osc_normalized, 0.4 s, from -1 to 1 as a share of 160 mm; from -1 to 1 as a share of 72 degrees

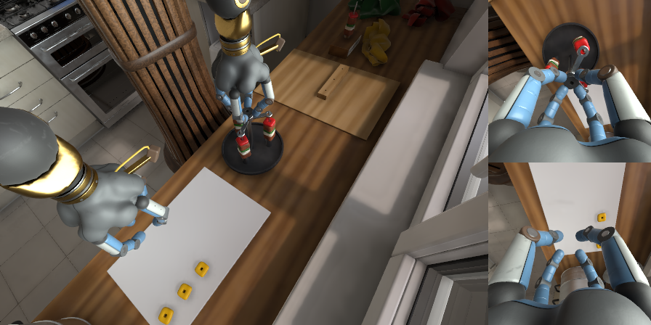R 624 -408 190, 0 0 -100, 73 -68 0, 42, tips 0 -31 179, 30 0 179, 0 31 179, -31 0 179. L 550 -43 190, 0 0 -100, 82 57 0, 27, tips 0 27 178, 21 0 176, -1 -19 176, -24 2 177. Camera 904 -295 637, -44 26 -86, 66 74 -11

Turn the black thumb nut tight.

[0.000, 0.000, 0.000, 0.000, 0.000, 0.000, 0.57, 0.000, 0.000, 0.000, 0.000, 0.000, 0.000, 0.000, 0.000, 0.000, 0.000, 0.000, 0.000, 0.000, 0.000, 0.000, 0.000, 0.001, -0.005, 0.88, -0.003, 0.008, 0.003, 0.006, -0.021, 0.006, 0.000, 0.000, 0.000, 0.000, 0.000, 0.000]
